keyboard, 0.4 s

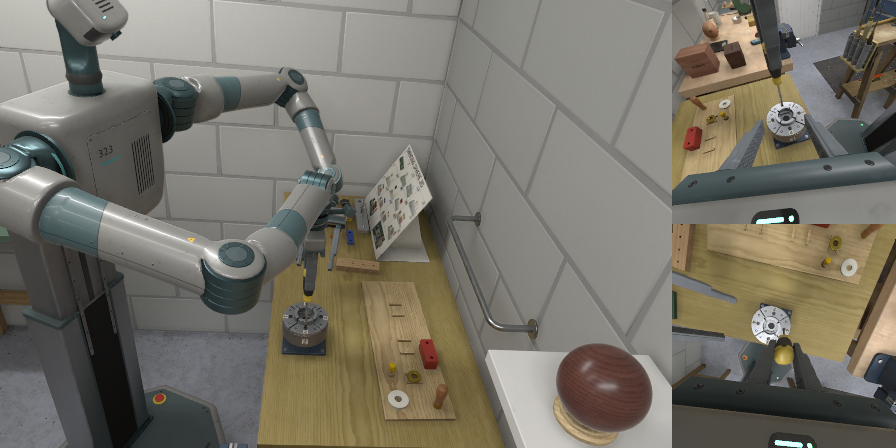R 1 794 960, 0 100 0, 12 0 -99, 31. L 14 846 1095, -11 61 -78, -99 0 14, 75. Camera 1043, 5 54 84, 100 -8 0

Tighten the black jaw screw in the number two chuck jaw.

R> r12 w1 q6 x10
